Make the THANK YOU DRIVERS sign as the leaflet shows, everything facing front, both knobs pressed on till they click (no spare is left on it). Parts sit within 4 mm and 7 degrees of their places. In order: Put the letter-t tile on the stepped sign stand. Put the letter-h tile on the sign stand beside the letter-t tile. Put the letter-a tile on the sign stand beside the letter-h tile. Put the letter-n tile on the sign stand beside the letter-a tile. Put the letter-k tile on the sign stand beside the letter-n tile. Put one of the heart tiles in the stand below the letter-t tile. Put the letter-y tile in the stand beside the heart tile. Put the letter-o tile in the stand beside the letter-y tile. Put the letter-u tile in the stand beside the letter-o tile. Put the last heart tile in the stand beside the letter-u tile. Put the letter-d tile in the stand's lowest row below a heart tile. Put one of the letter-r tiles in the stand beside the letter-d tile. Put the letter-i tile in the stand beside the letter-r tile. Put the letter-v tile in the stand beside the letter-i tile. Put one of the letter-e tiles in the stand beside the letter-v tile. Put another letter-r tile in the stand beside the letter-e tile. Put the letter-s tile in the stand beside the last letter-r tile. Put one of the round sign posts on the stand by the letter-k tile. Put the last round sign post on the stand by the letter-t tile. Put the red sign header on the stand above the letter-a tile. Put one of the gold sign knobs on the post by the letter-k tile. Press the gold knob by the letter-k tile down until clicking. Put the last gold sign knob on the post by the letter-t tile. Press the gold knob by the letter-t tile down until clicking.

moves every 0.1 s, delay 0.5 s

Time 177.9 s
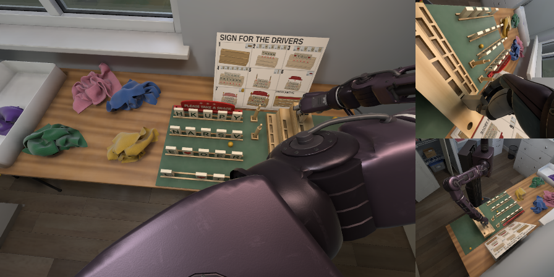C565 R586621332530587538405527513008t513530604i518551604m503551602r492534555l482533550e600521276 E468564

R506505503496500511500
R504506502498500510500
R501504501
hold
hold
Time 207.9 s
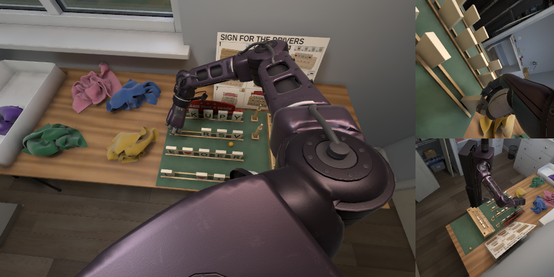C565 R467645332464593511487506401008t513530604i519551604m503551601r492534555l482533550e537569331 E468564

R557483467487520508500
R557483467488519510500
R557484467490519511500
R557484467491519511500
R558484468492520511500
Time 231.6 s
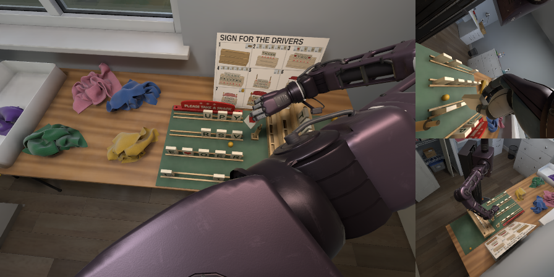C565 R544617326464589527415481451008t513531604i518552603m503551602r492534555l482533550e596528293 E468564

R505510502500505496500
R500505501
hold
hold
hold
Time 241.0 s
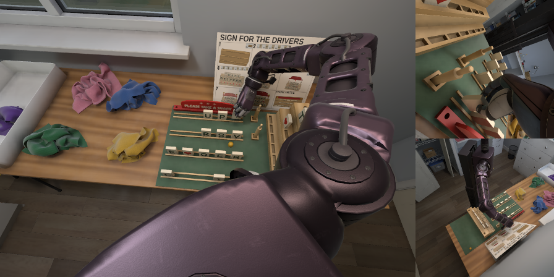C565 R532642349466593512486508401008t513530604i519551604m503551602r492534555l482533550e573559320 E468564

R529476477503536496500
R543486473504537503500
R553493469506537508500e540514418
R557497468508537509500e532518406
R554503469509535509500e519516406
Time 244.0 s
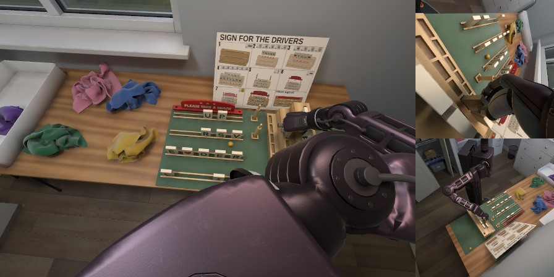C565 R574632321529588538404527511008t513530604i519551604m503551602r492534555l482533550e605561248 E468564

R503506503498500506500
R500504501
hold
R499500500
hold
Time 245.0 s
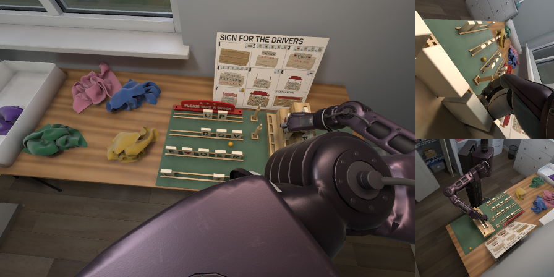C565 R576635322515593534401512510008t512530604i519551604m503551602r492534555l482533550e605563248 E468564

hold
hold
hold
Rt500504499i500498500m500498499
Rt500500501i500499500m500499500
R499496500t500498500i500502500m500502500
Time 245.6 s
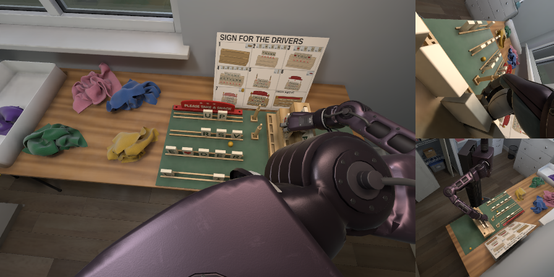C565 R576635322515593534401512510008t512530604i519551604m503551602r492534555l482533550e605563249 E468564

R498491500499500500500t500496500i500505500m500504500
R492486500498496500500i500505500m500505500
R483482500497491500500t500494500m500504501e502494508
R467484499495482500500t500494500m501501502e502494523
R453488499492474499500i501501501m502501502e502492540
R440494499490467497500i501501501m502501502e498490562
R432498499489462495500i501501501m501502501e488485584
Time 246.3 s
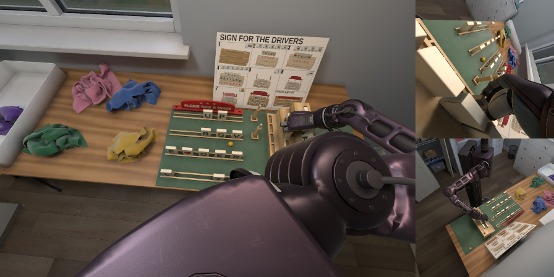C565 R576633322515593533401512510013t512528604i519553604m503553602r492534555l482533550e605562249 E468564

R428500498489460494500e473476600
R426502495490460494500i500501500
R426506490494461497500
R430509487498462501500
R437516481502465509500
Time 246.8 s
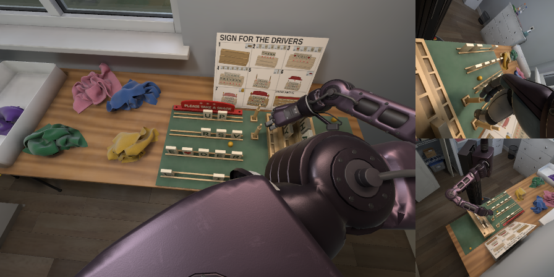C565 R557627322505596526405513472024t512521604i519557605m505557605r492534555l482533550e605558266 E468564

R443522476504469516500t500499500
R455524476503475519500
R465523480502480518500
R478518488501488513500
R488512494500494507500
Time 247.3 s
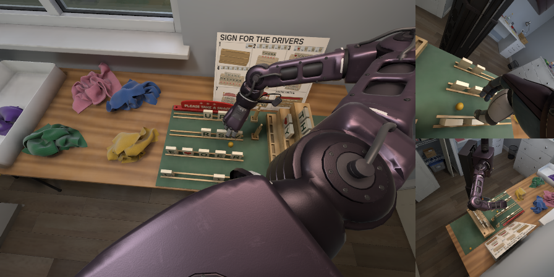C565 R520629318498599515449512415025t512521604i520558605m505558605r492534555l482533550e583550313 E468564

R495505497500497503500
hold
hold
hold
hold
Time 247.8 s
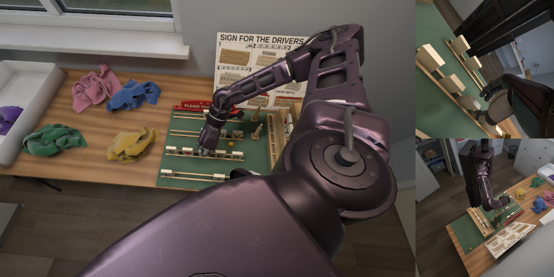C565 R497640308466593511486507401026t512520604i520559605m505558605r492534555l482533550e565559325 E468564

hold
R500500499
R501500499
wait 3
R499503499e499499501
R500507498e498501501
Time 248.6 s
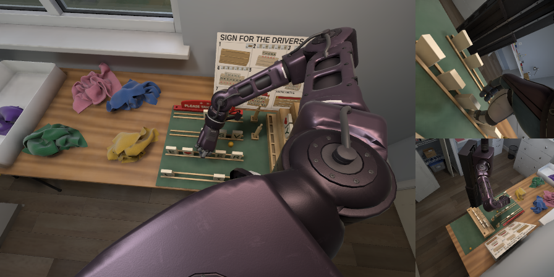C565 R495642307464593510489507401026t512520604i520559605m505558605r492534555l482533550e564560325 E468564

R500511498e496504501
R500513498
R500511499500501500500
R500508499
R499504499
hold
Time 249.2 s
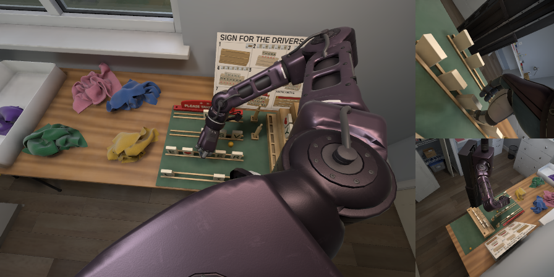C565 R496643307464593511488507401026t512520604i520559605m505558605r492534555l482533550e564560325 E468564

hold
hold
hold
Rt501504500i499498500m499498500
Rt500506500i499496499m499496499
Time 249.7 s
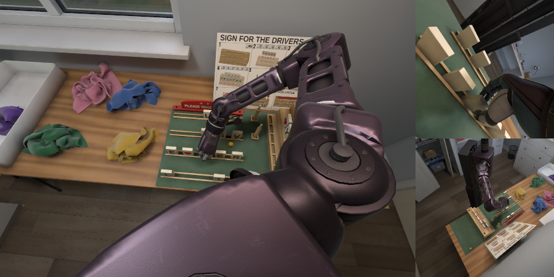C565 R496648307464593511488506401026t512520604i520559605m505558605r492534555l482533550e562563326 E468564

Ri499496499
Rt500506500i500496499m499496499
Rt501506499i500496499m500496498
Rt501507499i500496499m500496498
Rt501507499i499496499m500496498
Rt501507499i499496499m500496498
Rt501508498
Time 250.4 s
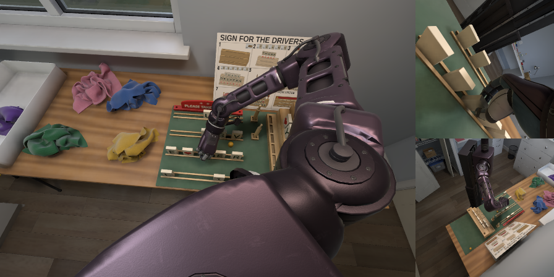C565 R496648307464593511488507401017t512525604i519555605m504555604r492534555l482533550e562563326 E468564

Rt500508498m500496498
hold
hold
hold
hold
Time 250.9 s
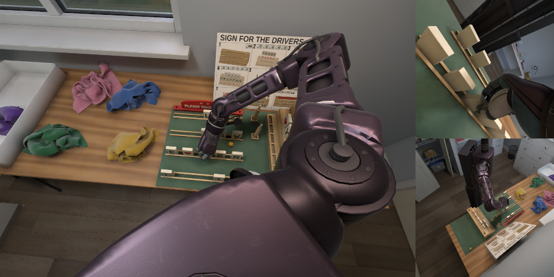C565 R496648307464593511488507401009t513530604i518551604m503551603r492534555l482533550e562563326 E468564

hold
R499500498
hold
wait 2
R500496499
R500490500
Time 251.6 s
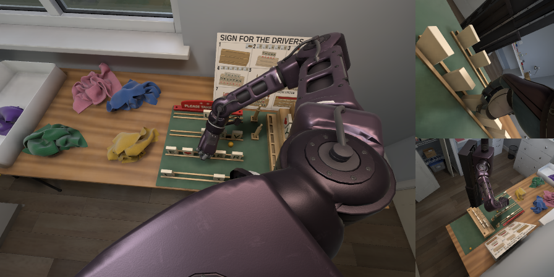C565 R496648307464593511488507401008t513530605i518551604m503551603r492534555l482533550e562563326 E468564

R502482502499501502500
R506474504498504506500
R514468509496508512500
R522465514495512517500
R533467515496517520500
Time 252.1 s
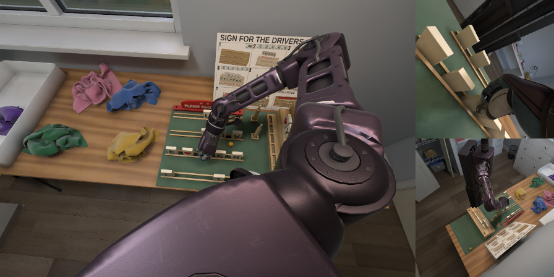C565 R496648306464593511488507401009t512530605i518551604m503551603r492534555l482533550e562563325 E468564

R542471513498522521500
R552476509500528517500
R558482504501534511500
R560489496500539502500e536476426
R561495491498542494500
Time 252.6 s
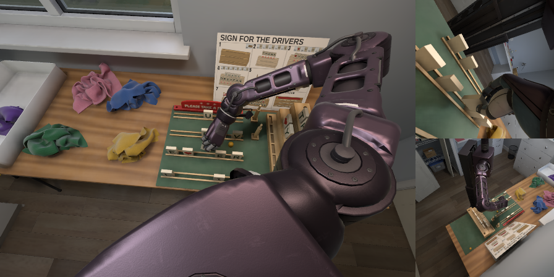C565 R501634310451586511477499403008t513530605i518551604m503551602r492534555l482533550e578557317 E468564

R559500487495544488500
R557503486491543483500
R554504490488541480500
R551505494487536480500
R543506499489527482500
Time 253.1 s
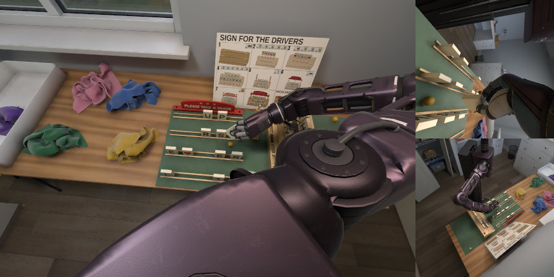C565 R528622315446573541431489428008t513530605i518551604m503551602r492534555l482533550e602545284 E468564

R533507502491519486500
R519507502494511491500
R509505501496505495500
R502503500
R499501501500500499500
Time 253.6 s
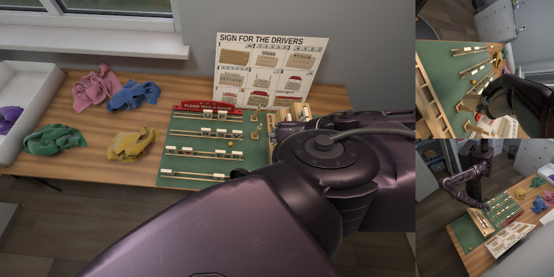C565 R560624309507588547401510496008t513530605i518551604m503551602r492534555l482533550e604527263 E468564

hold
hold
hold
hold
hold
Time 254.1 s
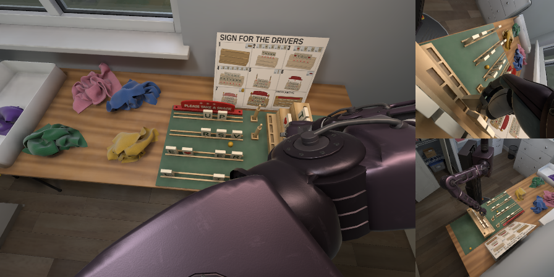C565 R572627309528590534404525513008t513530605i518551604m503551602r492534555l482533550e602522270 E468564

R498500501
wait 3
R500503500500499498500
R502507501501498497500
R504509501501498497500
R504508501501498497500
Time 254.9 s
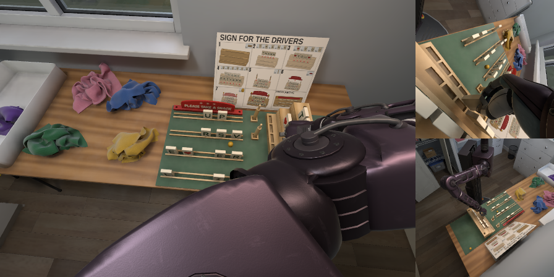C565 R571627309528590534404525513008t513530605i518551604m503551602r492534555l482533550e602522270 E468564

R502506500
R499504500
R497502500
R496501499
R497501499499500501500
R500501499499500504500
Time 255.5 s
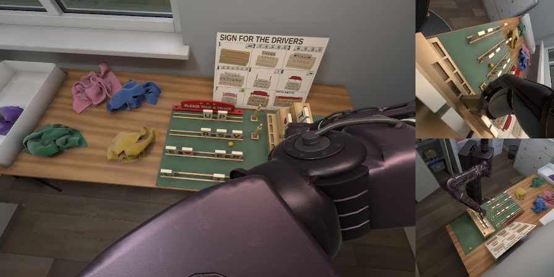C565 R573630310531588536405529510008t513530605i518551604m503551602r492534555l482533550e602525271 E468564

R504502501498500508500
R506503502497500511500
R505505503496500509500
R503506503497500506500
hold
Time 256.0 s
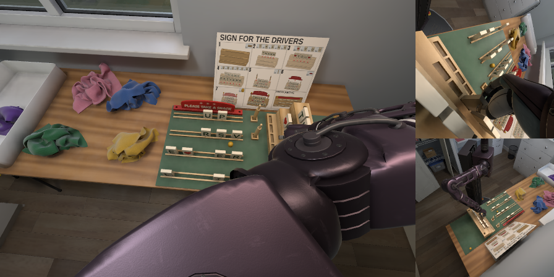C565 R573632309531588536405530510008t513530605i518551604m503551602r492534555l482533550e602526272 E468564

R499501501
hold
hold
R499500500t500504499i500498499m500498499
Rt499500500i500499500m500499500
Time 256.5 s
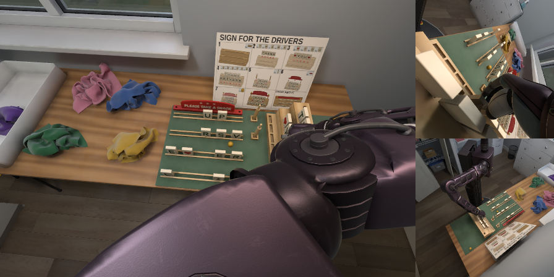C565 R575634310518593532402515509008t513530605i518551604m503551602r492534555l482533550e604530269 E468564

R499496500t500498500i500502500m500502500
R498492500t500496499i500505500m500505500
R493487501501497501500t500490500i500508501m500508501
R486484504504493502500t500491500i501507501m501507502
R475486508508486503500t500494500i501502501m502502502
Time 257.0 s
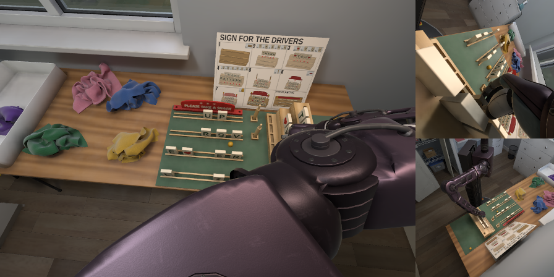C565 R575634310517593532402515509009t513530605i518551604m503551602r492534555l482533550e604531269 E468564

R462490511512479506500m502500502
R449497515515472509500i501499500
R442503519517467511500
R439507521516464513500
R438507523514463514500
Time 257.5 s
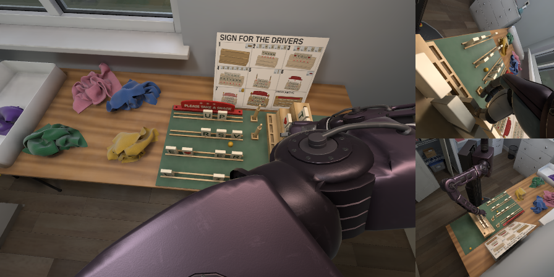C565 R573630311514593535401513504024t512522605i518559605m503558603r492534555l482533550e604527268 E468564

R441507527508464511500m500501500
R443508532503466505500
R446509536497468496500
R448510540494469487500e441516571
R452511542495472480500e426509569
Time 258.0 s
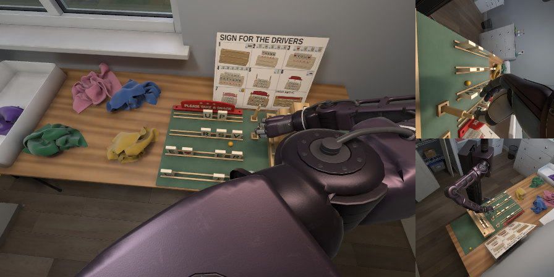C565 R546628320475579555410502456026t512520604i520558605m505558605r492534555l482533550e604541276 E468564

R456512541497474478500
R464513533499479481500
R473514523501484485500
R485512512501491491500
R493509504501496496500
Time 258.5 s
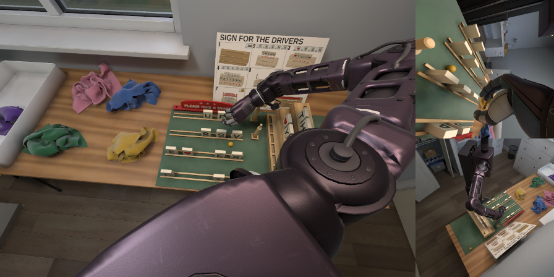C565 R516633337444578529453499412027t512520604i520558605m505559605r492534555l482533550e585555311 E468564

R498504501
hold
hold
R500500498
hold
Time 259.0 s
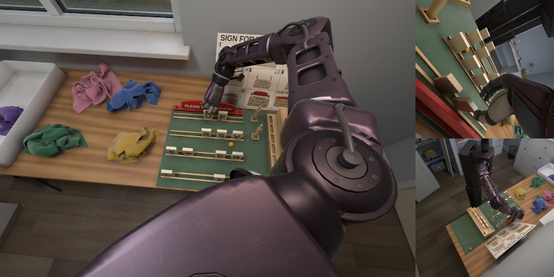C565 R501641352462592510487506401027t512520604i520558605m505559605r492534555l482533550e551558330 E468564

R500504498500500499500
R500508498
R500511498
R500513498
R500512499
R500508499
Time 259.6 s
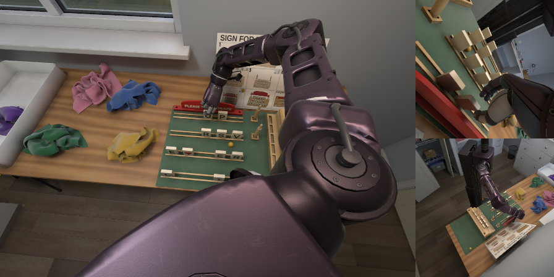C565 R500642352463592511488507401027t512520604i520558605m505559605r492534555l482533550e550559331 E468564

R500504499
hold
hold
hold
hold
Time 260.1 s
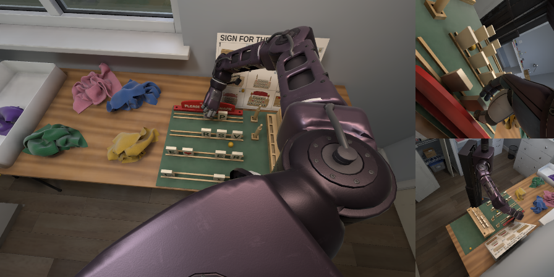C565 R500648352464593510488506401027t512520604i520558605m505559605r492534555l482533550e547563331 E468564

R501499498
hold
R501499498
hold
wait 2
Rt500502501i499498500m499498500
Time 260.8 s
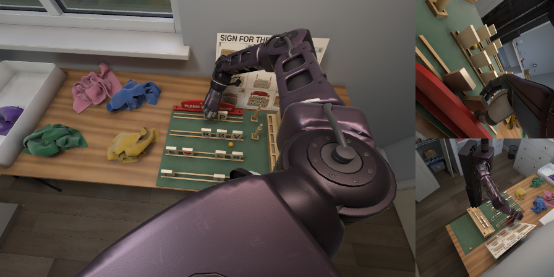C565 R501649352464593511488507401027t512520604i520558605m505559605r492534555l482533550e547564330 E468564

Rt500506500i499496499m499496499
Ri499496499
Rt501508499i500496499m499496499
Rt501507499i500496499m499496499
Rt501507499i500496499m499496498
Rt501507499i499496499m500496499
Rt501507498i499496498m500496498
